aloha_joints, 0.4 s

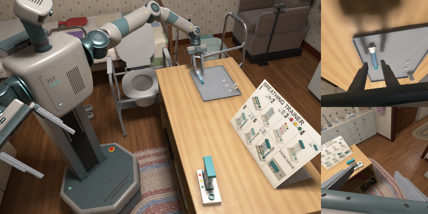R joints 90 66 -40 144 -93 92 77, 482 -264 1252, 74 27 -62, 12 -95 -28, 128. L joints 63 96 -110 57 -17 62 66, 323 803 816, 43 -38 -82, 66 75 0, 40. Torso joints 696. Base. Camera 975 -360 1780, -48 53 -70, 79 61 -7
[1.095, 1.675, -1.918, 1.002, -0.298, 1.081, 1.159, 0.31, 1.566, 1.144, -0.692, 2.512, -1.629, 1.603, 1.347, 1.00, 0.696, 0.000, 0.000, 0.000]

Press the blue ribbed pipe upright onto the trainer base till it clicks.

[1.090, 1.660, -1.932, 0.995, -0.277, 1.070, 1.147, 0.31, 1.566, 1.144, -0.692, 2.511, -1.629, 1.603, 1.347, 1.00, 0.696, 0.000, 0.000, 0.000]
